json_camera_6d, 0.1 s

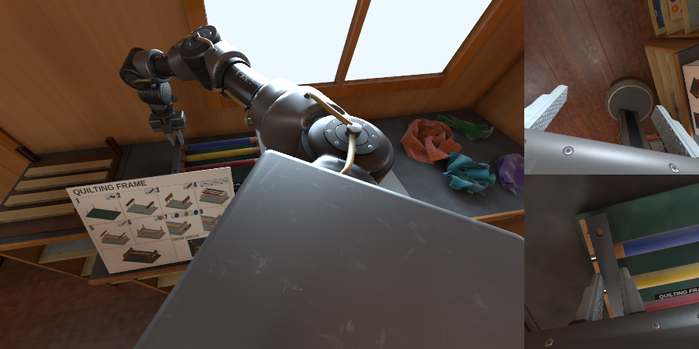R -327 -128 789, 0 60 80, 99 -14 10, 21. L -585 300 128, 0 61 80, 44 -72 55, 110. Base. Head -64 53. Camera 701, 0 -61 -80
{"right": {"position": [-0.327, -0.128, 0.789], "rotation": [-0.170, -0.785, 0.596, 0.985, -0.135, 0.103], "gripper": 0.021}, "left": {"position": [-0.585, 0.300, 0.128], "rotation": [-0.900, -0.347, 0.264, 0.436, -0.716, 0.546], "gripper": 0.110}, "base": [0.000, 0.000, 0.000], "head": [-1.120, 0.919]}

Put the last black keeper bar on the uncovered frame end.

{"right": {"position": [-0.341, -0.123, 0.792], "rotation": [-0.169, -0.786, 0.594, 0.986, -0.134, 0.103], "gripper": 0.000}, "left": {"position": [-0.585, 0.300, 0.128], "rotation": [-0.900, -0.347, 0.264, 0.436, -0.716, 0.546], "gripper": 0.110}, "base": [0.000, 0.000, 0.000], "head": [-1.120, 0.919]}
